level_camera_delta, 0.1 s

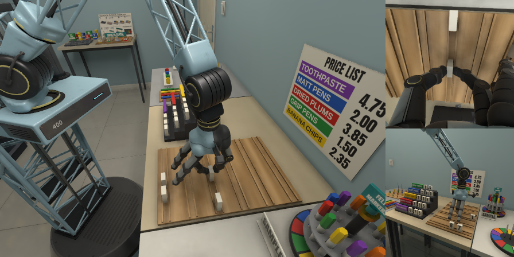R 42 464 391, 5 100 1, -99 6 -14, 9, tips 0 -17 175, 30 114 166, 0 15 178, -30 115 165. Base. Camera 525, -2 61 79, 100 3 0

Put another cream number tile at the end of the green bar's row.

R500481505500500500491t500509497i500492505m500485494r500492505 B500500500
